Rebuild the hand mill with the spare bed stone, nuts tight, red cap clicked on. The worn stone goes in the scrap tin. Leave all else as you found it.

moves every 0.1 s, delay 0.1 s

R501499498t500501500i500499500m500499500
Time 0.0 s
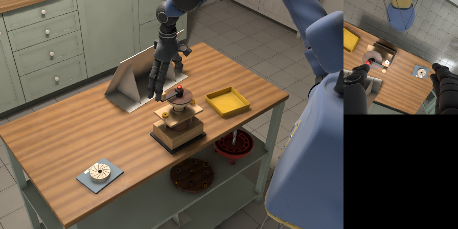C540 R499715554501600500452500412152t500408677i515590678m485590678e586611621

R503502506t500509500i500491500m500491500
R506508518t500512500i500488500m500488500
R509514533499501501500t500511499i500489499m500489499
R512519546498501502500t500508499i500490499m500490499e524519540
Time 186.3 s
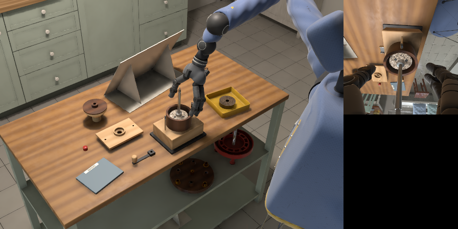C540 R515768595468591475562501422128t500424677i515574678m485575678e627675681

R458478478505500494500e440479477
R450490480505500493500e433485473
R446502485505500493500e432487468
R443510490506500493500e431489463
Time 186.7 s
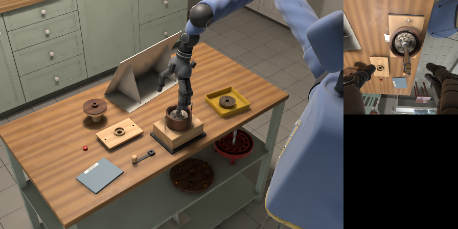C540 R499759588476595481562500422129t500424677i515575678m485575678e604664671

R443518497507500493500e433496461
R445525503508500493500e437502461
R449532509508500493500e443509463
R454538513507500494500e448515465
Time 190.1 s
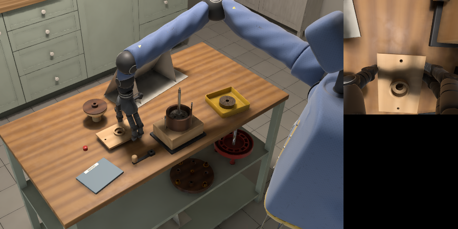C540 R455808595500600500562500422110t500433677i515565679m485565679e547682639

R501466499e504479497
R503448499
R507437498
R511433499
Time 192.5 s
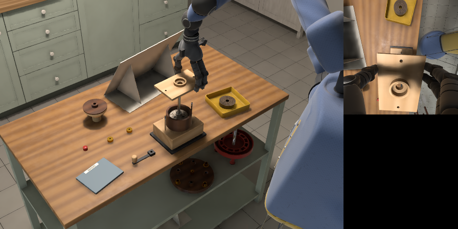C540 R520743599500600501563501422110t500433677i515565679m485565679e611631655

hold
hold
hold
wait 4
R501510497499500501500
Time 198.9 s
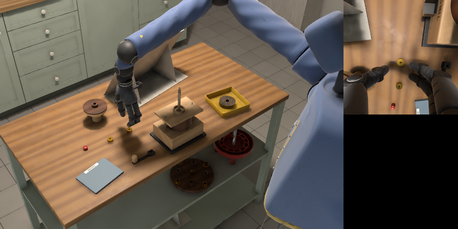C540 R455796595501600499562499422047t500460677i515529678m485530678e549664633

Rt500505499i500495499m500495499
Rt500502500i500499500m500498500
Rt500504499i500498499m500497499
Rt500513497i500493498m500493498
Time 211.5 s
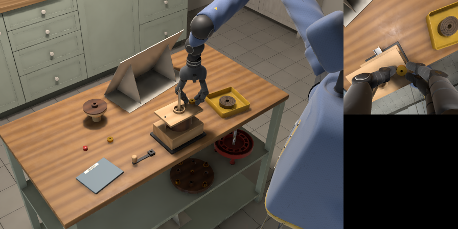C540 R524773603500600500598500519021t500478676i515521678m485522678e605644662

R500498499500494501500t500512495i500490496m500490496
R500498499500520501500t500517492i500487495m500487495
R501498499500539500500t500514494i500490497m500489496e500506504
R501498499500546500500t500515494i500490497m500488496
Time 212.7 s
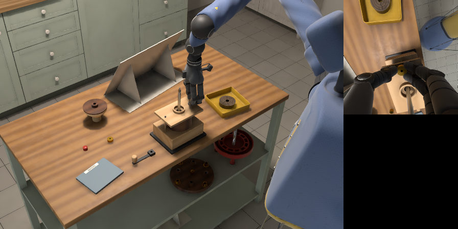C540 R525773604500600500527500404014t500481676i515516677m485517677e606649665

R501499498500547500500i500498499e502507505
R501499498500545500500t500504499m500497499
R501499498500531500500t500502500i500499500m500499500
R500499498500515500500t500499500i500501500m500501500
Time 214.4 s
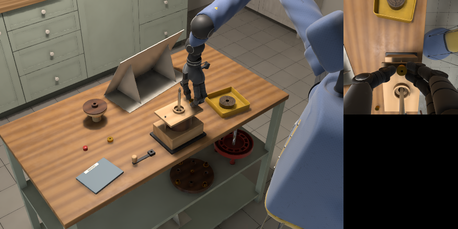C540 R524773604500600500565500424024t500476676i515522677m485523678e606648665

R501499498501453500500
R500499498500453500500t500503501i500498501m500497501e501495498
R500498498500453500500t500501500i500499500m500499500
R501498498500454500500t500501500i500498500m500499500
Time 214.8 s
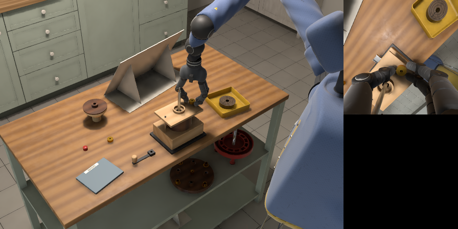C540 R524773603500600500599500486024t500476676i515523678m485522678e605645663

R501499498500466500500t500505499i500496499m500496499e501498499
R500499498500484500500t500513496i500490497m500491497
R500499498500510501500t500520492i500485495m500485495
R501499499500533501500e502507504
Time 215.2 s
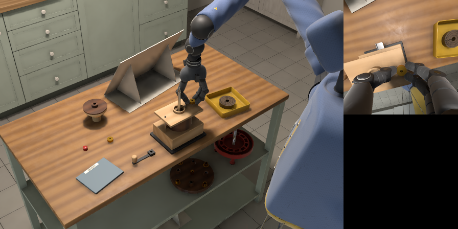C540 R524773603500600500594500534016t500480676i515518677m485519677e605643662

R502498500500545500500t500512496i500493498m500491498
R501498499500548500500t500506498i500498499m500496499
R501498499500548500500t500505499i500499500m500497500e501508505
R501499499500547500500t500504499i500499500m500498500
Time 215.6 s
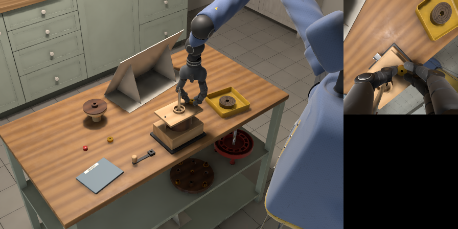C540 R524773603500600500597500476014t500481676i515517677m485518677e606646664

R501499499500547500500t500502499i500501500m500499499e501507505
R501499499500548500500t500502499i500501500m500499499
R501499499500548500500t500501499e502508505
R501499499500548500500m500499500
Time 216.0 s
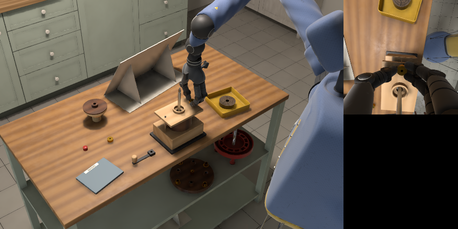C540 R524773604500600500558500418016t500480677i515518677m485519678e606648665

R501499498500547500500t500504499i500498500m500497500e502507505
R501499498500547500500t500507498i500496499m500495499
R501499498500547500500t500508497m500495498e502507505
R501499498500537500500t500503499i500498499m500498499
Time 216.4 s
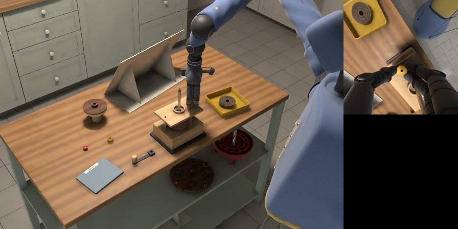C540 R525773604500600500490500401016t500480676i515518678m485518678e606651666

R501499498500521500500t500499500i500501500m500501500
R500499498500496500500t500497500i500502500m500502500
R500499499500470500500t500496500i500504500m500504500e502497500
R500499499500456500500
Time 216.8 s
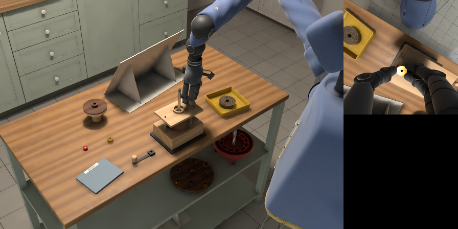C540 R525773604500600500461500408018t500479676i515519677m485519678e606652667

R500498498501453500500m500503500e501496498
R500498498501453500500
R499498499500452500500i500501500e501495498
R499499499500452500500
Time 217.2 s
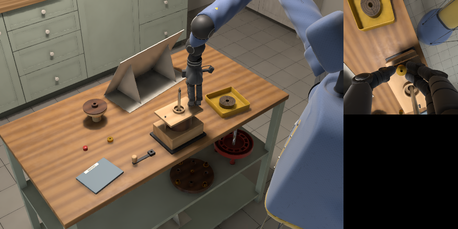C540 R525773603500600500528500404024t500476676i515522677m485523678e606650666

R500499498500453500500
R500499498501453500500t500499500e501496498
R500498498501453500500
R500498497500453500500t500501500e501495497
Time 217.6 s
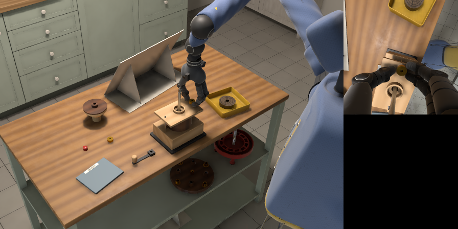C540 R524773604500600500584500446025t500476676i515523677m485523678e606647664

R500498497500452500500t500504500i500496500m500496500
R501498498500452500500e501495498
R501499498500460500500t500501500i500501500m500501500
R501499498500476500500t500505498i500498499m500497499
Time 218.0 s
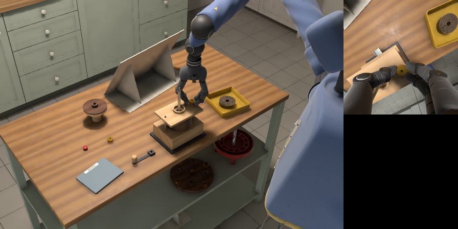C540 R524773603500600500599500515020t500478677i515520678m485520678e605644662

R501499498500499500500t500514495i500491497m500491497
R500499499500525500500t500521492i500485495m500484495e502504503
R501499500500542500500t500519492
R501498500500548500500t500517493
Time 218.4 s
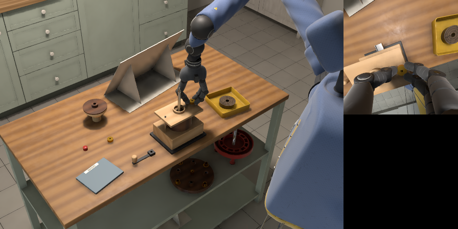C540 R524773603500600500598500519014t500481676i515517676m485517677e605644662

R501498500500549500500t500514495i500492498m500491497e501508505
R501498499500549500500t500511496i500494499m500493498
R501498499501548500500t500509496i500496499m500494498e501507505
R502499499500548500500t500507497i500497499m500496499
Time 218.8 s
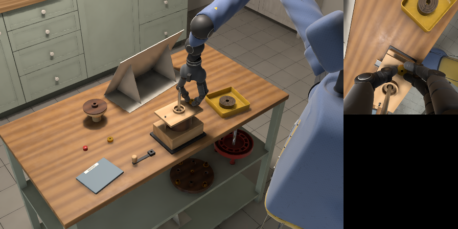C540 R524773603500600500587500450014t500481676i515517677m485517677e606647664

R502499499500548500500t500505498i500498499m500497499e502507505
R501499499500547500500t500505499i500499500
R501499498500547500500m500498499e501507504
R501499498500548500500t500505498m500497499
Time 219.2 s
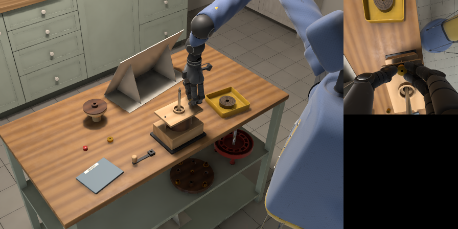C540 R525773604500600500532500405015t500480676i515518677m485518677e606650666

R501499498500548500500i500499500m500498499e501507504
R501499498500542500500t500503499i500499500m500499500
R501499498500527500500t500501500i500499500
R500499498500507500500t500499500i500501500m500501500
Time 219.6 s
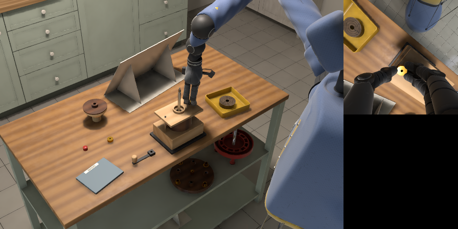C540 R525773604500600500465500406015t500480676i515518677m485518677e606652667

R500499499501480500500t500498500i500503500m500502500e501498499
R499499499501461500500t500497500i500504500m500504500
R499499498500453500500t500497500e501496499
R500498498500452500500i500501500m500502500
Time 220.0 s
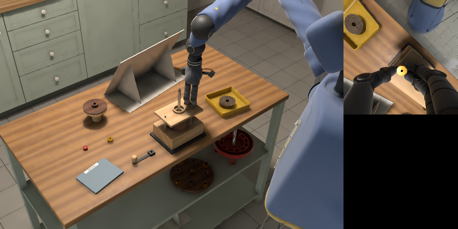C540 R525773604500600500477500403019t500478677i515520677m485520678e606651666

R500498499500453500500m500500499e502495498
R500499499501453500500t500499500i500501500m500501500
R500498498501452500500
R500498497500452500500i500502501m500501501e501496499
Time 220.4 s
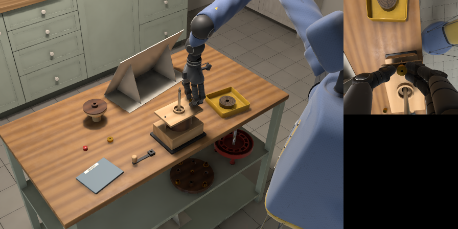C540 R524773604500600500554500416024t500476677i515521677m485522677e606649665

R500499498500453500500
R500499498500453500500e501495498
R500499498500453500500t500504500i500496500m500496500
R500498498501452500500t500504499i500496499m500497499e501495497
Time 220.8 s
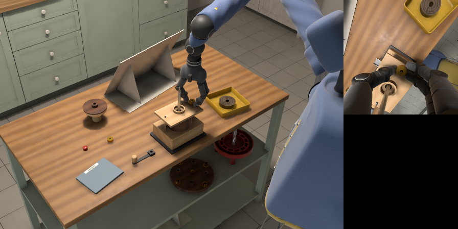C540 R524773603500600500593500463026t500475677i515523678m485523678e606646664

R501499498501456500500t500503500i500496500m500497500
R501498497500473500500t500506498i500495499m500496499
R501498498500490500500t500513495i500490497m500490497
Rt500519492i500487494m500487495
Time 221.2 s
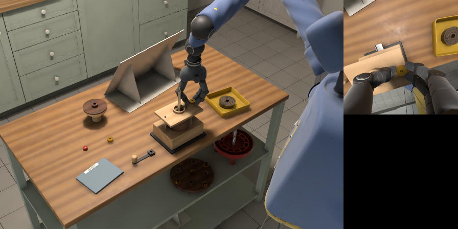C540 R524773603500600500595500530018t500479676i515519678m485520678e605644662

Rt500515494i500491496m500490496
Rt500512496i500494498m500492498
R500498498500498500500t500511496m500493498
Rt500510497i500495499m500494499
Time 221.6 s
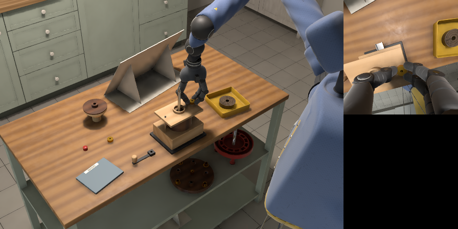C540 R524773603500600500595500532014t500480676i515516677m485517677e605644662

R500499499500516500500t500509497i500495499m500494498e501502502
R501499499500537501500t500506498i500497499m500496499
R501499499500546501500t500504498i500498499m500497499e502508506
R501499499500547500500t500503499i500499499m500498499
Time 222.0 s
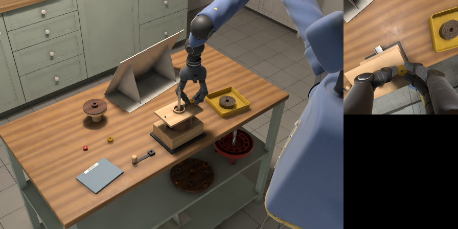C540 R524773603500600500600500508014t500480676i515517677m485518678e606645663

R501499499500548500500t500502499i500501500m500499499e500508505
R500499499500548500500t500503499i500500501
R501499499500547500500t500506498i500498499m500497499e502508505
R501499499500547500500t500508497i500495498m500494498
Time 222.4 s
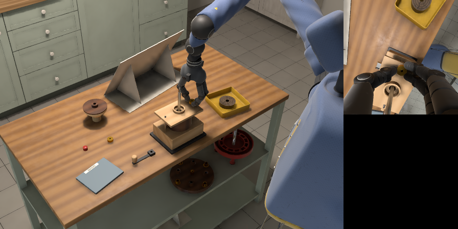C540 R524773603500600500580500441016t500480676i515518678m485519677e605648664

R501499499500548500500e502508505
R501499498500548500500t500507498i500496499m500495499
R501498498500548501500e502507505
R501499498500547501500t500508498i500496499
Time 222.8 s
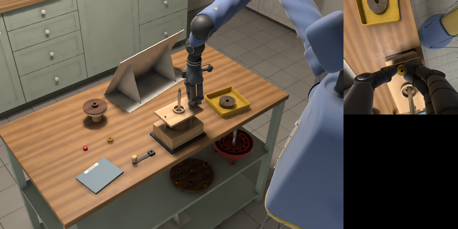C540 R525773604500600500522500402015t500480676i515517677m485518677e606650666

R501499498500546500500t500506498i500497499m500496499e502507505
R500499498500534500500t500502499i500498499m500498499
R500499498500516500500t500499500i500501500m500500499
R500499499500490500500t500498500i500502500m500502500
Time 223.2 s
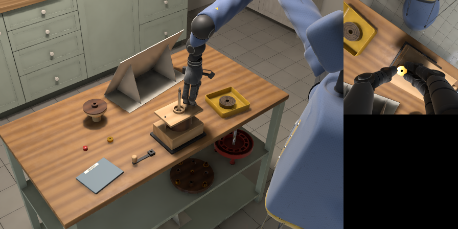C540 R525773604500600500460500409015t500480676i515517677m485518678e606652667

R499499499500467500500t500497500i500503500m500503500e502498500
R499499499500455500500i500503500m500503500
R500498498500452500500e502495498
R500498498501452500500
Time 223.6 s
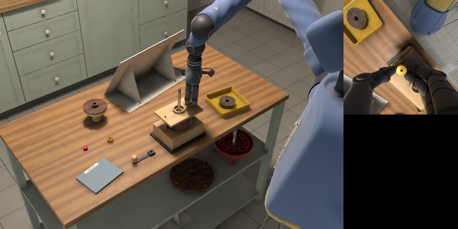C540 R525773604500600500496500400021t500477676i515520678m485520677e606651666

R500498498501453500500i500501500
R500499498500453500500i500501500m500501501e501496498
R499499499500453500500t500499500i500502500m500502501
R500498498501453500500
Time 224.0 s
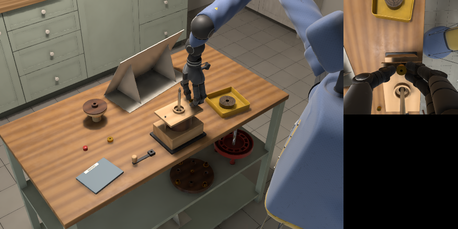C540 R524773603500600500563500422023t500476676i515522678m485522677e606649665

R500499498501452500500e500496498
R500499498500452500500t500502500i500499500m500498500
R500498497500453500500i500499500e501495497
R501498498500453500500t500508497i500495498m500494498
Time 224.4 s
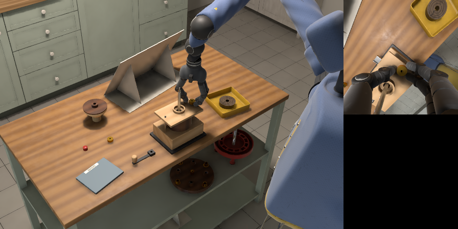C540 R524773603500600500598500483025t500476676i515523678m485523678e605646663

R501498498501463500500t500502499i500499500m500498499
R501499498500480500500t500509497i500494499m500493498e500498499
R501499498500504500500t500515494i500489497m500489496
R500499499500529500500t500519492i500487495m500486495
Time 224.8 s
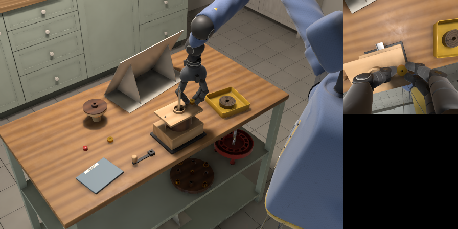C540 R524773603500600500594500534017t500480675i515520677m485519677e605644662

R501499500500544500500t500515494i500490497m500488496e502509506
R501498500500548500500t500516494i500490497m500487496
R501498499500548500500e502508505
R501499499500548500500t500515494i500491497m500488496
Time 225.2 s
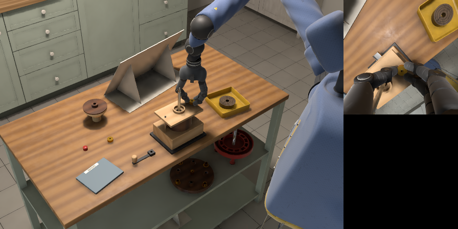C540 R524773603500600500598500480013t500482675i515517677m485517677e605646663

R501499499500547500500t500513495i500493497m500490496e501507505
R501499499500547500500t500511496i500494498m500492497
R501499498500548500500t500509496i500495498m500493497e501508505
R501499498500548500500t500509497m500493498
